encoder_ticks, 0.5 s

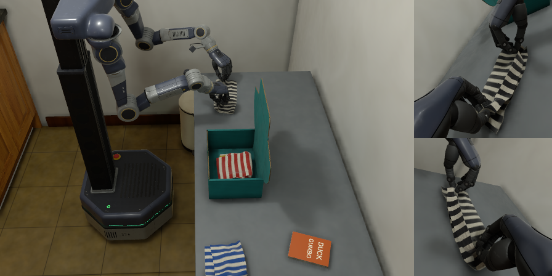R joints -16 11 7 95 18 -65 -27, 505 -59 843, 11 8 -99, 81 56 14, 0, tips 15 44 122, 21 56 125, 4 54 124, -12 51 122, -28 53 109. L joints 43 27 -55 86 47 -63 -36, 529 119 843, 9 -10 -99, -69 71 -14, 0, tips 16 -43 122, 21 -58 125, 4 -57 125, -12 -53 122, -28 -55 109. Torso joints 611. Base. Camera 399 -1558 2044, 3 72 -69, 100 -4 0
1862,2176,2128,3124,2257,1308,1737,0,15,44,122,21,56,125,4,54,124,-12,51,122,-28,53,109,2537,2351,1417,3026,2583,1330,1641,0,16,-43,122,21,-58,125,4,-57,125,-12,-53,122,-28,-55,109,611,0,0,2048

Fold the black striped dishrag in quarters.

1866,2185,2127,3068,2266,1354,1715,0,17,51,120,21,49,122,4,53,123,-12,52,122,-28,54,109,2510,2361,1422,2967,2596,1372,1619,0,17,-51,119,21,-51,123,5,-55,124,-12,-53,122,-28,-55,109,611,0,0,2048
